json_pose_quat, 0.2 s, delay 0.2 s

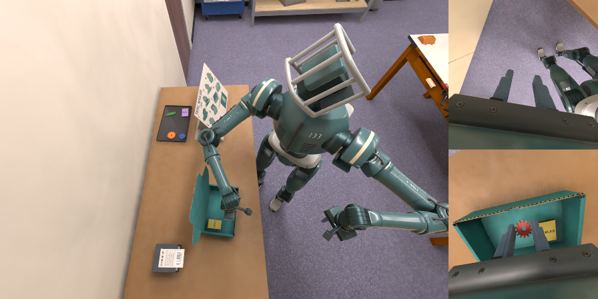R 491 -53 107, 0 0 -100, 83 55 0, 29. L 302 309 256, 0 0 -100, -50 -87 0, 36. Base. Camera 638 70 1135, -34 -32 -88, -64 76 -3
{"right": {"position": [0.491, -0.053, 0.107], "rotation": [0.000, 0.473, 0.881, 0.001], "gripper": 0.029}, "left": {"position": [0.302, 0.309, 0.256], "rotation": [0.000, 0.966, -0.258, 0.002], "gripper": 0.036}, "base": [0.000, 0.000, 0.000]}

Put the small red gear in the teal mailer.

{"right": {"position": [0.491, -0.054, 0.028], "rotation": [0.002, 0.474, 0.881, 0.004], "gripper": 0.023}}
